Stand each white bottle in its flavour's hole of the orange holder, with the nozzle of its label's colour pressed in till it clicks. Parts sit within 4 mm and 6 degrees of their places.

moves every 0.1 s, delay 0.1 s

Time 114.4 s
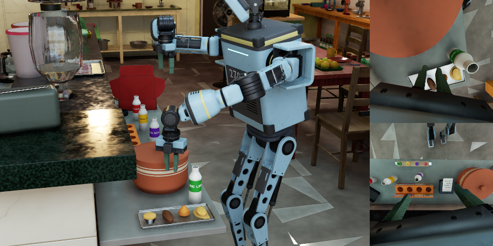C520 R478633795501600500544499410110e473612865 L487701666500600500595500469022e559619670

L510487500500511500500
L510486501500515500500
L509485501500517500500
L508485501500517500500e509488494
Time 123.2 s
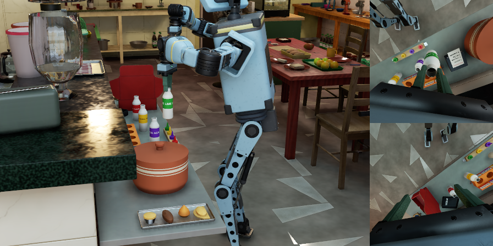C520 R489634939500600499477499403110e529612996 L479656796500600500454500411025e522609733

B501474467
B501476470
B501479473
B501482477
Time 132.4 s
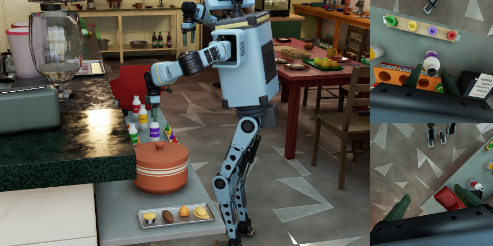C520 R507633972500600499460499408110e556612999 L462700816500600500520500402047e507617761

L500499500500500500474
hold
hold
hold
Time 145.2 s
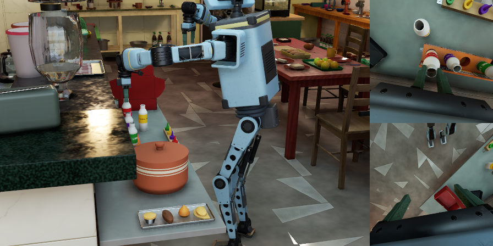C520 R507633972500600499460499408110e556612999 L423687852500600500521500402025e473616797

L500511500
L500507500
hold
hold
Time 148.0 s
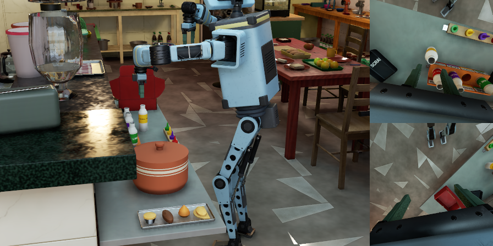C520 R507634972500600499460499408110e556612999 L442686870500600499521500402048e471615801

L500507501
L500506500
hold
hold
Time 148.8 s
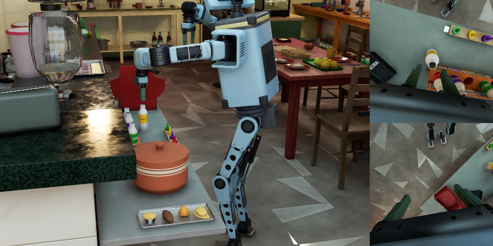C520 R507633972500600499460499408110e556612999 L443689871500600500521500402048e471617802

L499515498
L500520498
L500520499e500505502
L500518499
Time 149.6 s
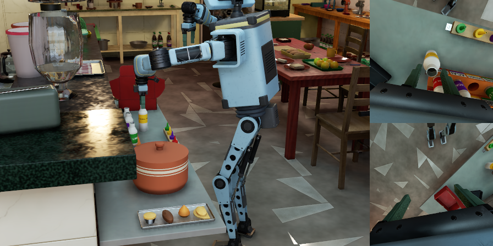C520 R507634972500600499460499408110e556612999 L443700870500600500521500402048e471621804

L501500500501500500474
hold
L500500499500500500500
hold
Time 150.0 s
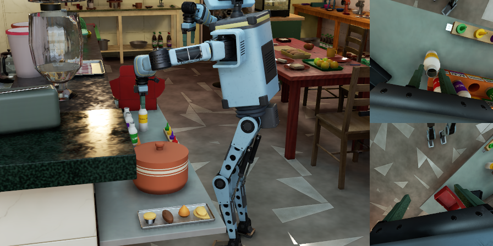C520 R507633972500600499460499408110e556612999 L443701870500600500521500402030e471621803

hold
hold
hold
hold
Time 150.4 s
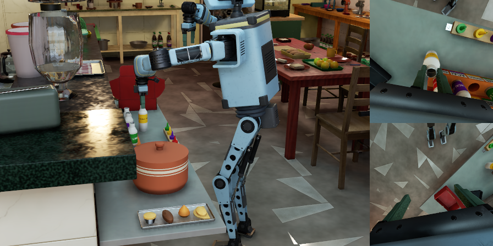C520 R507633972500600499460499408110e556612999 L443701870500600500521500402026e471621803

L500490498
L501480494
L504474482
L507472470
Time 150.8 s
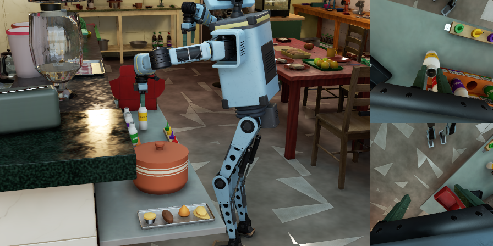C520 R507633972500600499460499408110e556612999 L443696869500600500521500402026e472619801

L508472461
L509474457
L509476455
L507478455
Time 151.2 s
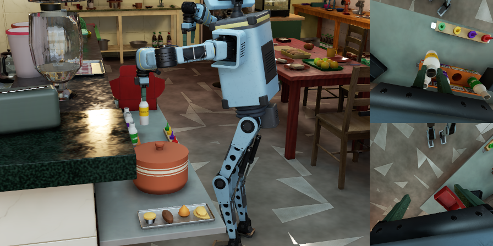C520 R507633972500600499460499408110e556612999 L447685853500600501521501402026e480615786

L502480454
L496484453
L487489453
L479496456
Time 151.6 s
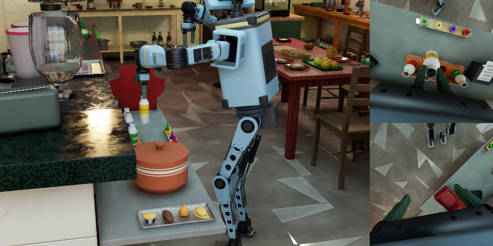C520 R507633972500600499460499408110e556612999 L448676833500600501521501402026e492613771

L471504460
L468510467499500500500
L472514475e494499505
L480515484
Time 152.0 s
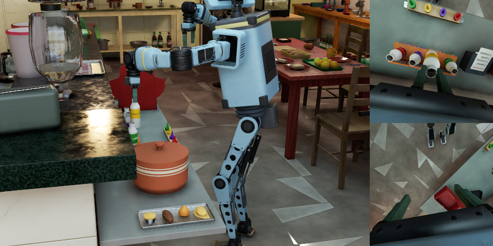C520 R507633972500600499460499408110e556612999 L437677816501600501521500402026e496614769

L489512493
L496510498
L499508500
L500507500
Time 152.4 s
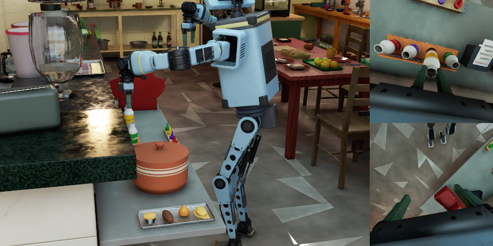C520 R507634972500600499460499408110e556612999 L431682811500600500521500402026e494614770

hold
hold
hold
hold
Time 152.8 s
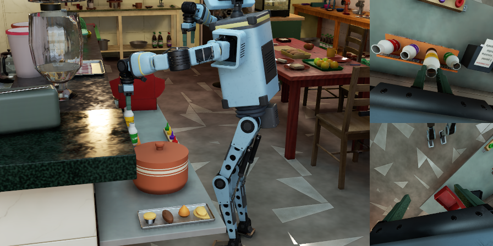C520 R507633972500600499460499408110e556612999 L431684811500600500521500402026e494614770

hold
hold
hold
L502503501
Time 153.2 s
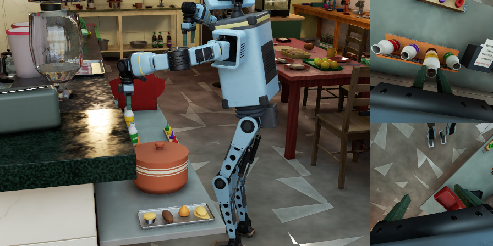C520 R507633972500600499460499408110e556612999 L431684811500600500521500402026e494614770

L504507502
L504510502
L502511501
L501512501
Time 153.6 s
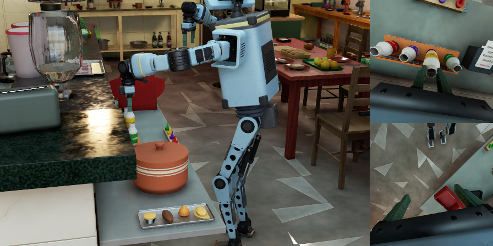C520 R507633972500600499460499408110e556612999 L432687812500600500521500402026e494615770

L500512500
hold
L500502500
hold
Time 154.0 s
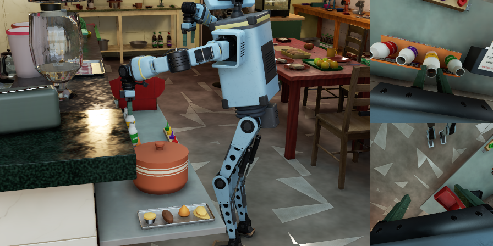C520 R507634972500600499460499408110e556612999 L432691812500600500521500402026e493616771

hold
L500509500
L500519500
L500521500
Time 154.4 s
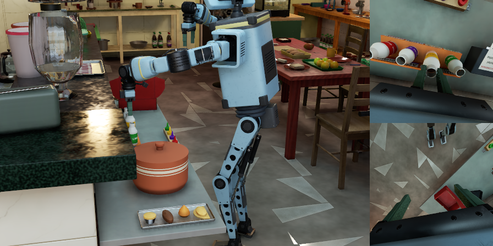C520 R507633972500600499460499408110e556611999 L432693812500600500521500402026e493616771

L500516500
L500509500
L500503500500500500522
hold
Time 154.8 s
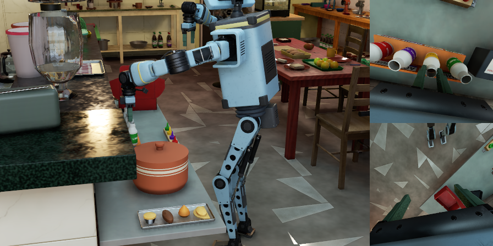C520 R507633972500600499460499408110e556611999 L432699812500600500521500402026e492618772

L500501500
hold
hold
hold
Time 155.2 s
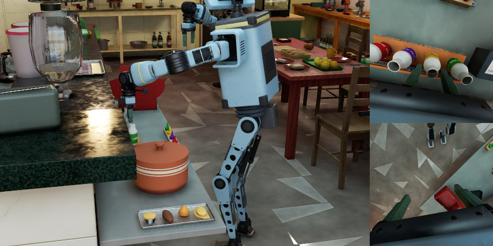C520 R507634972500600499460499408110e556612999 L432700812500600500521500402048e492618772

hold
L501491500
L504481501
L517477504
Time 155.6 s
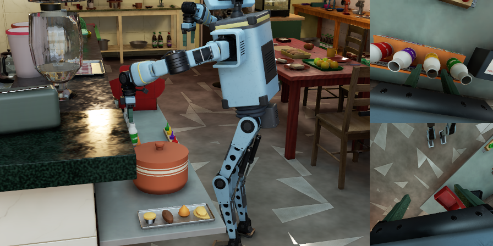C520 R507634972500600499460499408110e556612999 L433698812500600500521500402048e492618772

L531480508
L542488510
L548497512
L549507512
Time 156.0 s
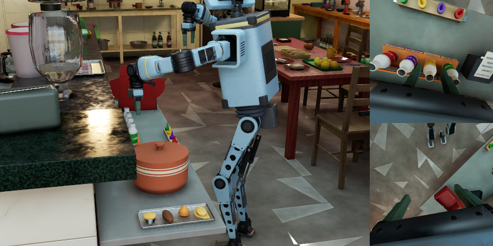C520 R507633972500600499460499408110e556611999 L445690815500600500521500402048e499616766

L546516512
L544524511
L542528510
L541530510
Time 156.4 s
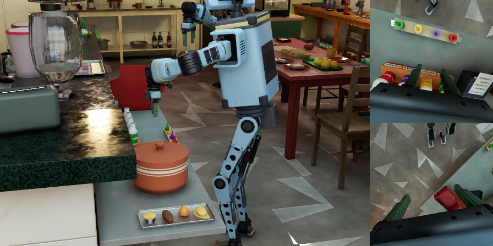C520 R507634972500600499460499408110e556612999 L465697820500600500521500402048e506616761

L539530510
L531528508
L521523506
L511517503
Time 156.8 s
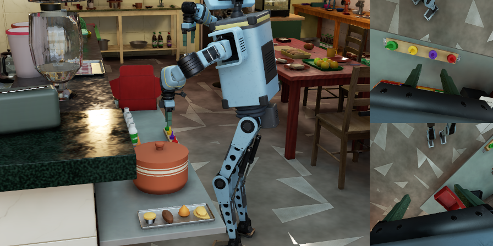C520 R507633972500600499460499408110e556612999 L481709824500600500521500402048e506619762

L504511501
L501508500
L500506500
L500504500
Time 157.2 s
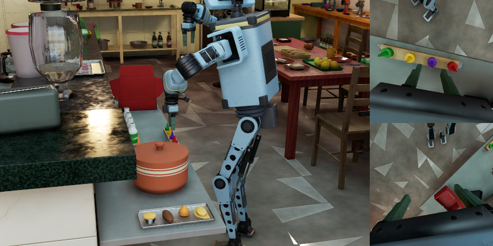C520 R507633972500600499460499408110e556611999 L484715825500600500521500402048e504621763

hold
hold
hold
hold
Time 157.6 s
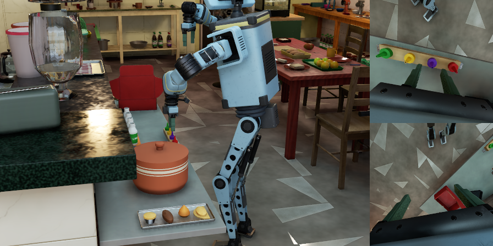C520 R507633972500600499460499408110e556611999 L484716825500600500521500402048e504621763

L500507500500500500472
L501515500
L502518500
L501517500
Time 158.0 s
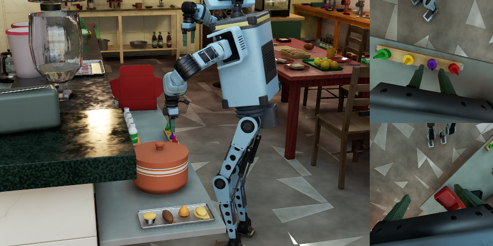C520 R507633972500600499460499408110e556612999 L484719825500600500521500402029e503622764

L500515500
L500512500
L500507500
hold
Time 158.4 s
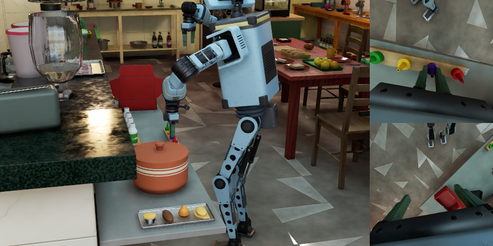C520 R507633972500600499460499408110e556611999 L485725825500600500521499402020e500625766

L500503500500500500480
hold
hold
hold
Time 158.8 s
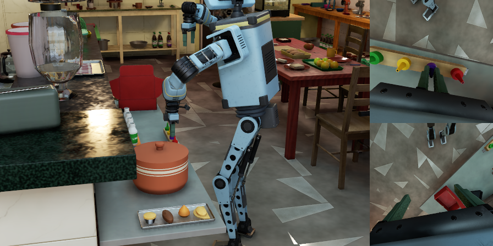C520 R507634972500600499460499408110e556612999 L485725825500600499521499402012e500624766

hold
hold
L499493500
L498483500
